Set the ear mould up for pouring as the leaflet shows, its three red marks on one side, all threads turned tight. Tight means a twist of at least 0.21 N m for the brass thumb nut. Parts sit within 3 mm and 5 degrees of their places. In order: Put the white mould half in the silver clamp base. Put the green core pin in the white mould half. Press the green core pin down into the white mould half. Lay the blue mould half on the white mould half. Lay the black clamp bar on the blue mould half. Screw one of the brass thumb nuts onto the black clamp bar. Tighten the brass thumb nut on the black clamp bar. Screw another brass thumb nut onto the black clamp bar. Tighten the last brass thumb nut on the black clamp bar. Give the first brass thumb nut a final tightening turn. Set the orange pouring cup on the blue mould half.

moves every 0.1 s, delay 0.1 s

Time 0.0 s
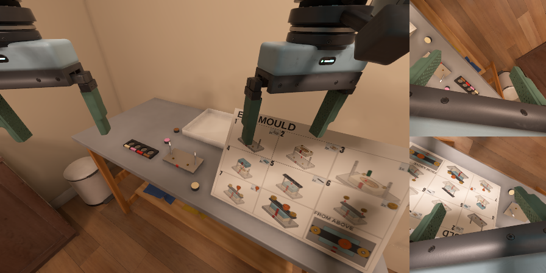C536 R532537300500600500401500484110e604504284 L443536301501600501401501484110e388503252 E491536

hold
B502499505
B508497517
B516494533
B524492547
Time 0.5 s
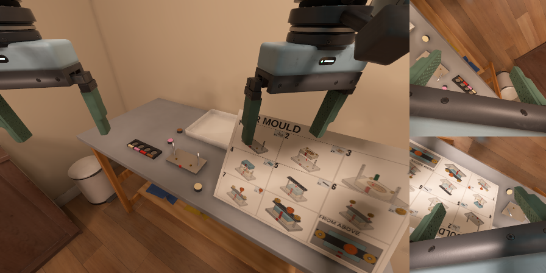C536 R532537300500600500401500484110e604504283 L443536301501600501401501483110e388504253 E491536

B530490559
B533490566
B534489569
B533490568
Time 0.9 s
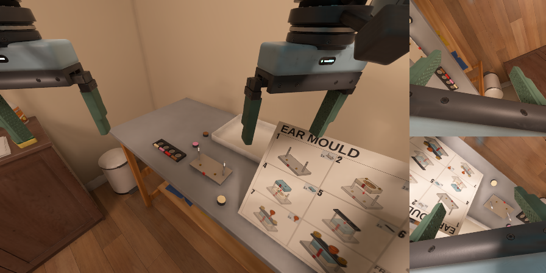C536 R532537300500600500401500484110e605504279 L443536301501600501401501483110e389503253 E491536

B530491562
B525492552
B518493538
B510496522
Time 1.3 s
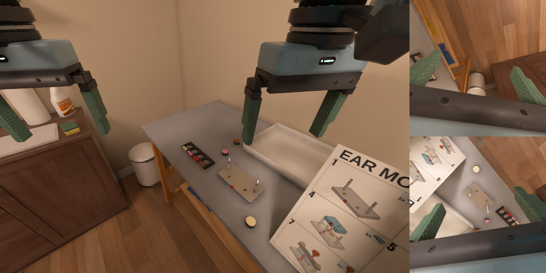C536 R532537300500600499401500484110e605504281 L443537301501600500401501484110e389503252 E491536

hold
hold
hold
hold
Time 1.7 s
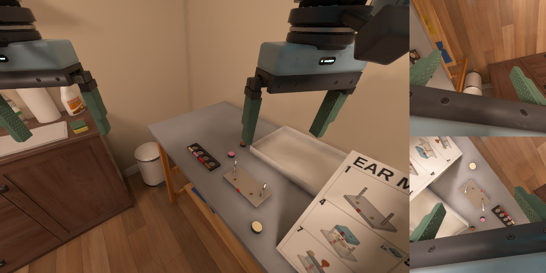C536 R532537300500600500401500484110e604504284 L443536301501600501401501484110e388503252 E491536

hold
hold
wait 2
R500501500 L500499500e499503502
L500496500e499506506
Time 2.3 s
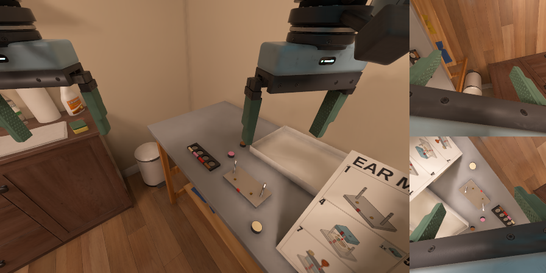C536 R532537300500600500401500484110e604504284 L443536301501600501401501483110e388503252 E491536

Re501496500 L500493500e499508509
Re502494500 L500490500e499505509
Re502493500 L500488500e500501507
R500502500e502491500 L501486500e501498506
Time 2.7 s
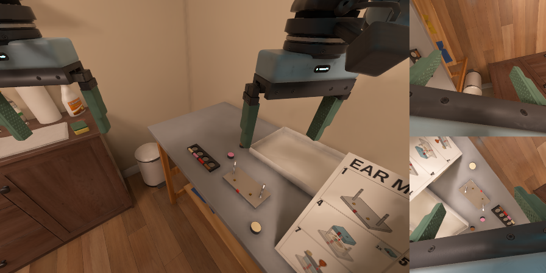C536 R532540300500600500401500484110e604505285 L443536302501600501401501483110e387509256 E491536

Re503490499 L501484499501500500500e501496505
Re503488499 L500481499e502492504
Re503487499 L500481500e503490503
R500501501e502486499 L500479500e504487503
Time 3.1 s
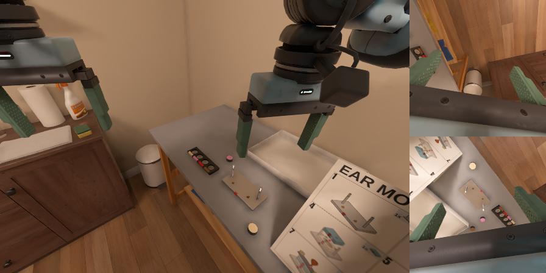C536 R531547303500600500401500484110e605508287 L442536304501600502401501483110e388514260 E491536

Re502485498 L500479500e504486502
Re502484497 L500478500e504484500
Re502485497 L500478499e504481498
Re501484496 L500478499e504478495
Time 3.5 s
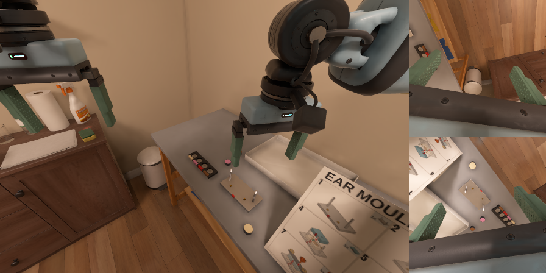C536 R530558308500600500401500484110e605512290 L442537309501600501401501483110e388518265 E491536

Re500485496 L500480500e504479495
Re500485495 L500483500e505481494
R500499500e499482493 L500483500e504480492
Re499484493 L500486501e505483493
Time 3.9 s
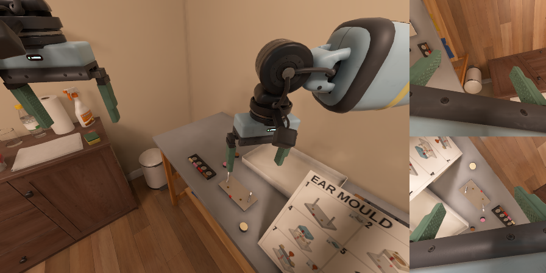C536 R529569314500600500401500484110e604516295 L441539315501600501401501483110e389520270 E491536

R500501499e499489495 L500489501e505488495
R500500500e499492496 L500492501e504491497
R500498500e499493496 L500494501e504493497
Re500494496 L500496501500500500500
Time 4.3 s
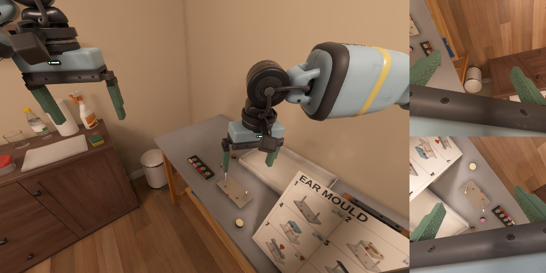C536 R528577321500600499401500484110e602518300 L440541322501600501401501483110e390522274 E491536

L500498501
L500503501499500500500
hold
L500497499
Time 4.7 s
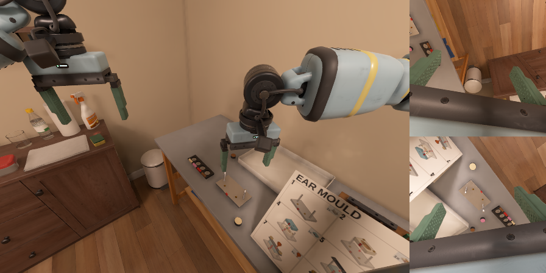C536 R528579323500600499401500484110e601519301 L439543325501600500401501483110e391523276 E491536

hold
E499500
E486503
E458509
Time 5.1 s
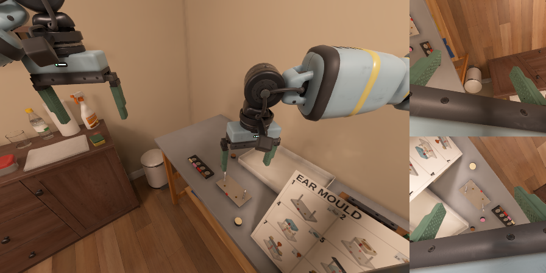C536 R528578323500600500401500484110e601519301 L439543325501600500401501483110e391523276 E491536

E424515
E397521
E386523
E394522
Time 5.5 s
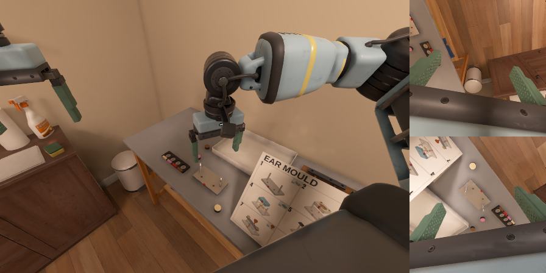C539 R502577327500600500409500459110e579517325 L416541306501600501409501458110e382521246 E476539

E421516
hold
hold
hold
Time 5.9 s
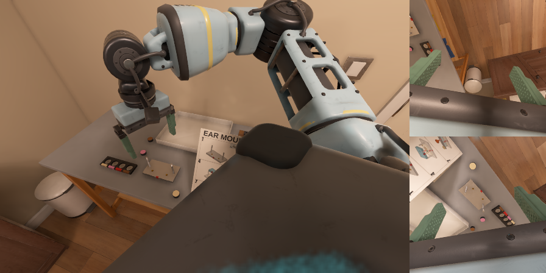C544 R465575322500600500431500428110e537516348 L393540270500600501431501427110e383520201 E454544

hold
hold
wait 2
R510499508500507500460
R521499517500514500460
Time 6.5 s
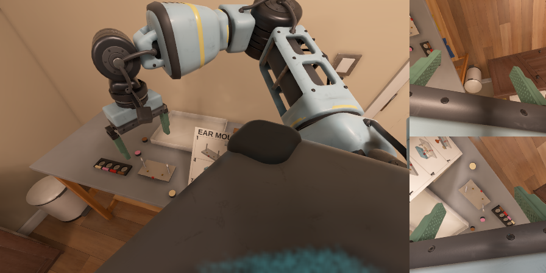C544 R463575321500600500432500426110e534516349 L392540267500600501433501426110e384519199 E453544

R533500526500518500460
R543500534500520500471
R548500538500523500500e557512500
R549500538500524500500
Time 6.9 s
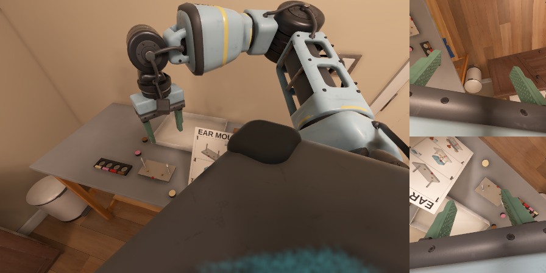C544 R476575332500600500416500446065e551519351 L392540267500600501433501426110e384519199 E453544

R549499538500525500500
R549500539500527499500
R549500540500528499500
R549500539500529499500
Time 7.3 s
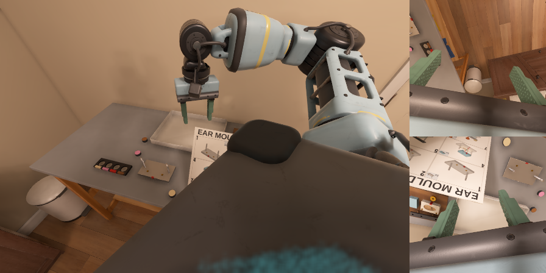C544 R497575349500600499402499482064e574528349 L392540268500600501433501426110e384520199 E453544

R549499539501530500500
R549499539501531500500
R549499539501531499500
R549500540500532499500
